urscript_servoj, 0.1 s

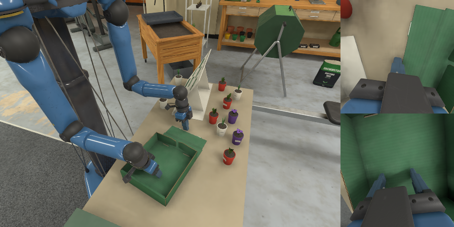R joints -5 3 99 20 -98 -80, 451 -104 819, 1 34 -94, 100 -3 0, 70. L joints 0 -3 106 1 -93 -1, 452 215 814, 18 -1 -98, -2 -100 1, 0. Torso joints 692. Base. Camera 792 -466 1573, -41 64 -65, 85 52 -3
servoj([-0.0933, 0.0466, 1.7231, 0.3514, -1.7179, -1.3902]) # right
rq_move(66) # right
servoj([0.0030, -0.0567, 1.8563, 0.0097, -1.6201, -0.0235]) # left
rq_move(255) # left
set_torso([0.692])
set_base([0.000, 0.000, 0.0000])

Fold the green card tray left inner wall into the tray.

servoj([-0.0930, 0.0459, 1.6920, 0.3492, -1.6886, -1.4009]) # right
servoj([-0.0218, -0.0491, 1.8449, 0.0055, -1.6188, -0.0003]) # left
rq_move(254) # left
set_base([0.000, 0.000, 0.0002])
